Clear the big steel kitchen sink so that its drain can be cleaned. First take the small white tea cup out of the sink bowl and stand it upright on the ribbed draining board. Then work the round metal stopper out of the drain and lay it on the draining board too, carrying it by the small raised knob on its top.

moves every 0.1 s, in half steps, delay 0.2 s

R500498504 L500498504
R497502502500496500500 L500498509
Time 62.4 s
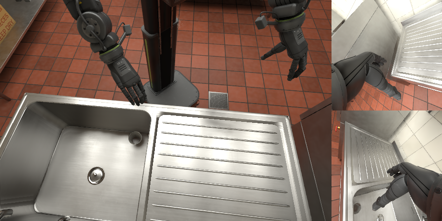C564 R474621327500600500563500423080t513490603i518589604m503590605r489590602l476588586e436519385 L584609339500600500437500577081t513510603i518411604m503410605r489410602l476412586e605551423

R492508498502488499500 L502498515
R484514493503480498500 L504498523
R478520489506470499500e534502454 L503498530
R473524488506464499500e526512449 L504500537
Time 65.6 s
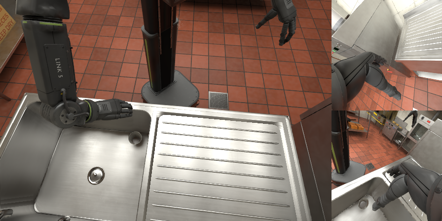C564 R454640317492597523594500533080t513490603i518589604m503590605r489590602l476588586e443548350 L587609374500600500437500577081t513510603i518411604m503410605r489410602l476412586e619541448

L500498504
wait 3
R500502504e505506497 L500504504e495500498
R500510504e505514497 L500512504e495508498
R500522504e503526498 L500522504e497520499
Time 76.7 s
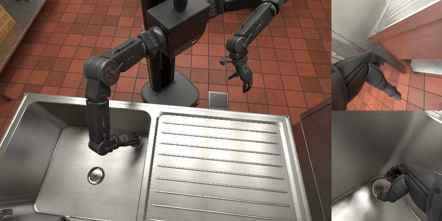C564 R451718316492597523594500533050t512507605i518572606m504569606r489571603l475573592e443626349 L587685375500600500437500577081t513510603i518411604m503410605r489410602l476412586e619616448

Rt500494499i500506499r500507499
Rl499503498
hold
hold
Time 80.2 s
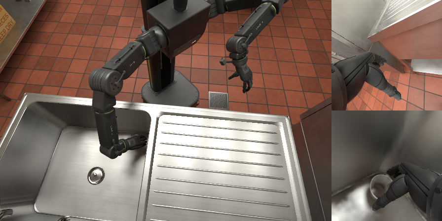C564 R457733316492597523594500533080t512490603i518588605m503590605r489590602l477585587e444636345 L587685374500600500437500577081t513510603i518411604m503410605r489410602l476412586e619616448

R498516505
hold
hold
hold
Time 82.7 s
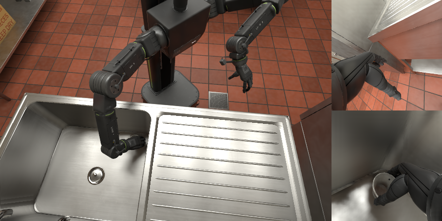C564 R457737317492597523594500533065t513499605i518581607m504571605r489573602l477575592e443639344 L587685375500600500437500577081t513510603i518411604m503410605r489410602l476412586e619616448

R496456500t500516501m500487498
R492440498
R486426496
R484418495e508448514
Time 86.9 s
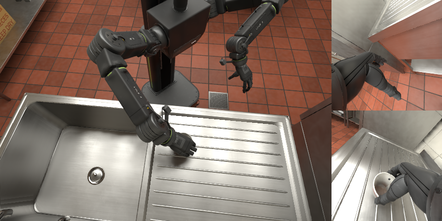C564 R516666296511597522589500454062t512500605i517579607m504571606r489572602l477574592e451607357 L587685374500600500437500577081t513510603i518411604m503410605r489410602l476412586e619616448

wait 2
R499504503t500508501i500497501m500494500
Rt499500500i499500500m500500501
Rt500499500i500501500m500501500r500501500l500501500
Rt500499500m500502499r500502500l500502500
Rt500499501i500501500r500503500l500503499
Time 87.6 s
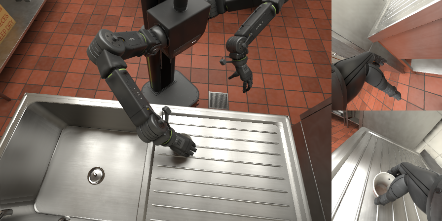C564 R516667296511597521589500454066t512498605i517582606m504572606r489572602l477574592e451608356 L587685375500600500437500577081t513510603i518411604m503410605r489410602l476412586e619616448

R499502503t500499501m500503500r500504500l500503499
Rt500499500m500504500r500504500l500503499
hold
hold
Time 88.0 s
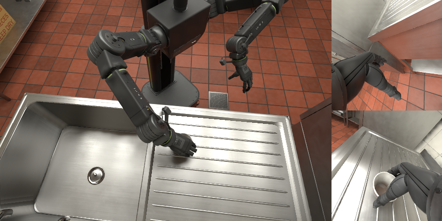C564 R516668296511597521589500454073t513494605i517583606m504575605r489576602l477576591e451608356 L587685375500600500437500577081t513510603i518411604m503410605r489410602l476412586e619616448

hold
R498490501t499499499i500501499m500507500r500507500l500506497
R497472499t499497499i500504499m500512500r500512500l500507496
R493446492i500505498r500510500
R486420487500504500500i500506498l500506497
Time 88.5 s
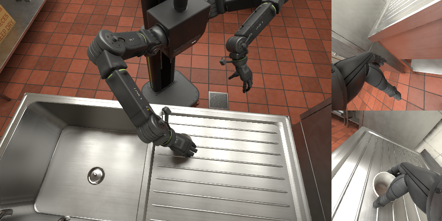C564 R516667296511597522589500454076t513493604i517583606m504581605r489582602l477580590e451608356 L587685374500600500437500577081t513510603i518411604m503410605r489410602l476412586e619616448

R462422482498512501500t500501501m500499500r500499500l499504498
R428446478497526504500m500498500
R398480477497538506500t501504501i501500500m499500500r500497500l500499500
R378504479498546508500t501509502i500497501m499500500
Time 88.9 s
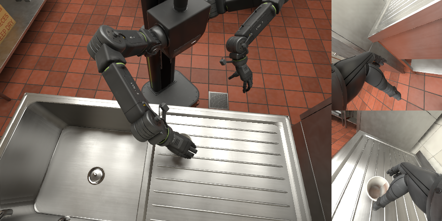C564 R512656293511597521587500451080t512490604i517587605m504588605r489588602l477586587e451606358 L587685375500600500437500577081t513510603i518411604m503410605r489410602l476412586e619616448

R372518480498548508500t500502501i500499501m500498500l501500500
R371526483499550510500t500501501m500499500r500497500l500499501
R371528483499550510500t500505501i500498500m500498500r500496500l500497502
R371530483497550511500t500501500i500499500m500496500l500499501
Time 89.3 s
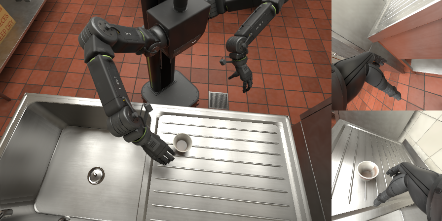C564 R493657289513598517573502431076t513496605i517584606m503586605r489586602l477586587e445603364 L587685375500600500437500577081t513510603i518411604m503410605r489410602l476412586e619616448

R371532483497550511500t500502499i500500499m500495500r500496500l500496502
R371534483497550511500m500495500
R371540483497550511500t500501499i500498498m500495500r500496500l500496502
R374546483497550511500t500503500i500497498m500495500r500497500
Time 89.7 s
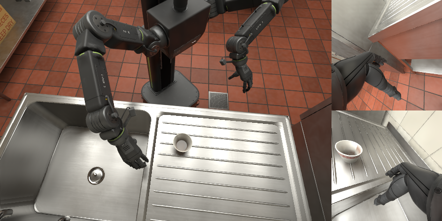C564 R473662285512598512551505414069t513499605i517579607m503582605r489581602l477582589e440602370 L587685375500600500437500577081t513510603i518411604m503410605r489410602l476412586e619616448

R376554482497550511500t500506501i500504499m500499500r500498500
R378562483497552511500t500502500i500504499m500498500r500498500l500498501e498512488
R380570482497552511500t500504500i500498500m500495500r500495500l500495501e502518478
R383580483497550511500i500491499m500495500e513520465
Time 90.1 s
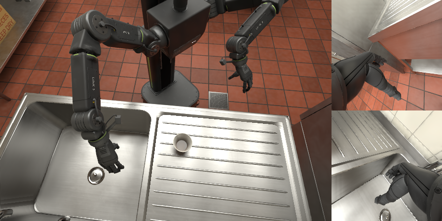C564 R453670282510599508525505403064t513503605i517581606m503578605r489578602l477579590e439601371 L587685375500600500437500577081t513510603i518411604m503410605r489410602l476412586e619616448

R387590483497550511500t500503500i500490500m500495500r500495500l500495501e526524451
R393598484497548511500t500503500i500497500m500495500r500495500l500497500e532532439
R400608485496546509500t500503500i500496500m500495500r500495500l500495500e533546431
R404614487496544509500t500503500i500496500m500495500r500495500e529560429
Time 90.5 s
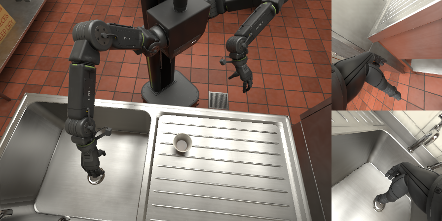C564 R434683278507600505497505400054t513505605i517572606m503572605r489572602l477573592e440604367 L587685375500600500437500577081t513510603i518411604m503410605r489410602l476412586e619616448

R408618487496544509500t500503500m500495500r500495500l500495500e526574428
R412618490497542511500t500504500i500496500m500495500r500496500e522586428
R421612489496540509500t500504500i500495500m500495500r500496500l500496500e518592435
R432606492498534508500t500504500i500495500e514592444
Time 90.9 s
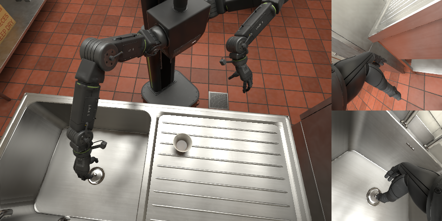C564 R419701275504600502473503404045t513509605i517568606m503566605r489566602l477567592e444613356 L587685374500600500437500577081t513510603i518411604m503410605r489410602l476412586e619616448

R450594496498526505500t500504500i500496500r500498500e503586457
R465582499498516505500t500505500e498574471
R480566502t500504499i500497499m500498499e495558482
R490548503t500510498i500494499m500497499
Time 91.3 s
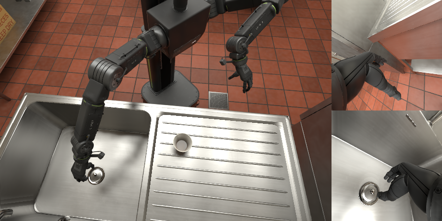C564 R409718273501600501456502410036t513514605i517563606m503562605r489563602l477564592e446627347 L587685374500600500437500577081t513510603i518411604m503410605r489410602l476412586e619616449

R497530504498502501500t500501500i501500500m501500500
R499516503m500501500
hold
Ri500501500m500501500
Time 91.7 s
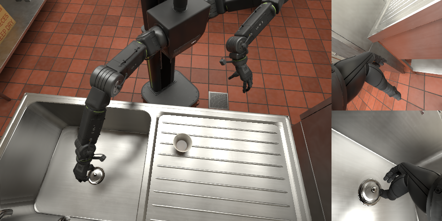C564 R407726273500600500454500411028t513520604i518560605m504561605r489562602l477564592e445634344 L587685375500600500437500577081t513510603i518411604m503410605r489410602l476412586e619616449

R499500503
hold
hold
hold
R501512502
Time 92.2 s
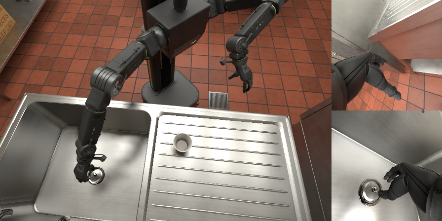C564 R407727273500600500454500411032t513517605i518561605m504562605r489562602l477564592e445635344 L587685375500600500437500577081t513510603i518411604m503410605r489410602l476412586e619616449

R501528502m500499500r500499500l500499500
R501546502
R500552500t500501500i500499500r500499500
R500550500
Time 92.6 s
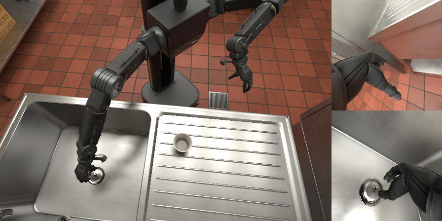C564 R407729273500600500454500411031t513517605i518561605m504561605r489562602l477564592e445637344 L587685375500600500437500577081t513510603i518411604m503410605r489410602l476412586e619616449

R500542500t500503500i500498500m500498500r500498500l500498500
R499532503t500505499i500498500m500499500
R499522503t500501500
R500512504t500505499i500498500m500499500
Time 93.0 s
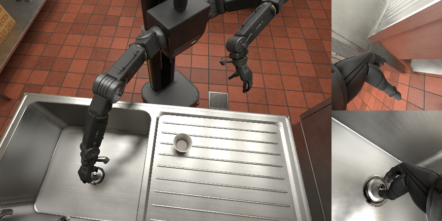C564 R407738273500600500454500411028t513519605i518560605m504560605r490561602l477562592e444644343 L587685374500600500437500577081t513510603i518411604m503410605r489410602l476412586e619616449

Rt500499500i500499500
R499500503i499500500
Rt500500501i500498500m500498500r500497500l500497500
Rt500503500i500495500m500496500r500495500l500495500
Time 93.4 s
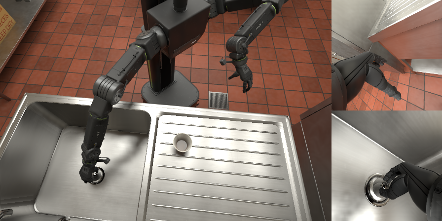C564 R407740273500600500454500411024t513522604i518558605m504559605r490560602l477561592e443647343 L587685375500600500437500577081t513510603i518411604m503410605r489410602l476412586e619616449

Rt500504500r500495500l500495500
Rt500505500i500495500m500496500r500495500l500495500
Ri500495500m500496500r500495500l500495500
Rt500499500i500495500m500496500r500495500l500495500
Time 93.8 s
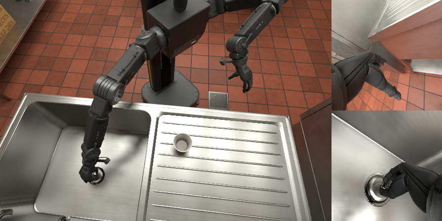C564 R407740273500600500454500411018t513523604i518554605m504555605r490555602l477556592e443647343 L587685375500600500437500577081t513510603i518411604m503410605r489410602l476412586e619616449

Ri500500499m500498501r500495500l500495500
Rt500508498i500496499m500500499
Rt501517495i500494498m500499499
Rt502521493i499491497m500497498
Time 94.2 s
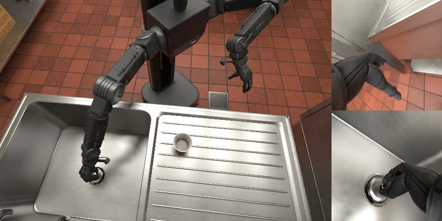C564 R407740273500600500454500411017t513522605i518552605m504552606r490549602l476550592e443647343 L587685375500600500437500577081t513510603i518411604m503410605r489410602l476412586e619616449

R502496503t502518494
R501488502i499490497m500494498
R501478502t502516495i500489496
R499464503
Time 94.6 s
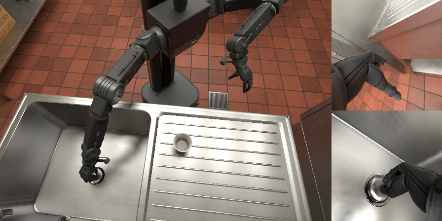C564 R407740273500600500454500411013t513527604i517552605m504554605r490548602l476549592e443647343 L587685375500600500437500577081t513510603i518411604m503410605r489410602l476412586e619616449

R502452503
R502438503
R501428502
R499426503
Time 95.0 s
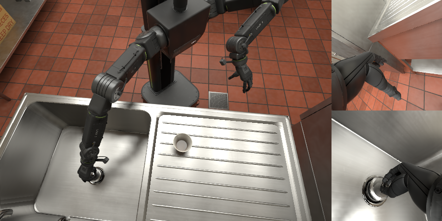C564 R407735273500600500454500411013t513527604i518551605m503554605r490548602l476549592e444643343 L587685374500600500437500577081t513510603i518411604m503410605r489410602l476412586e619616449

R499430503
R499440503
R500452504
R499468503
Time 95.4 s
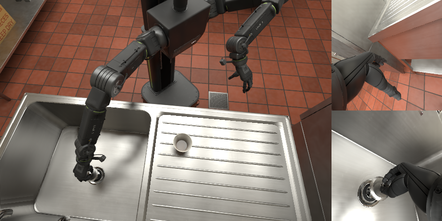C564 R407724273500600500454500411013t513527604i518551605m503554605r490548602l476549592e446635344 L587685375500600500437500577081t513510603i518411604m503410605r489410602l476412586e619616449

hold
R501492502
hold
hold
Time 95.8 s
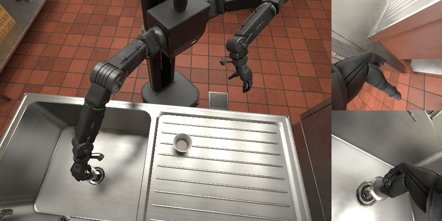C564 R407719273500600500454500411013t513527604i518551605m503554605r490548602l476549592e447630345 L587685375500600500437500577081t513510603i518411604m503410605r489410602l476412586e619616449

hold
R514480501500494500500
R530462500500486500500
R550436495500476500500
R567420492500468500500
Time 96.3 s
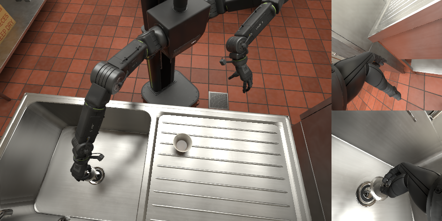C564 R407719273500600500454500411013t513527604i518551605m503554605r490548602l476549592e447630345 L587685374500600500437500577081t513510603i518411604m503410605r489410602l476412586e619616449

R579402490500462500500
R588394490500458500500
R593388489500454500500
R597386489500454500500e519438533
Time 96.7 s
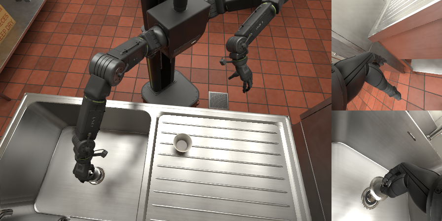C564 R417708271500600500468500405013t513527604i518551605m503554605r490548602l476549592e449621348 L587685375500600500437500577081t513510603i518411604m503410605r489410602l476412586e619616449

R599386488502454499500e521446529
R601390487502454499500e525454525
R605394487502456499500
R610398487499458498500
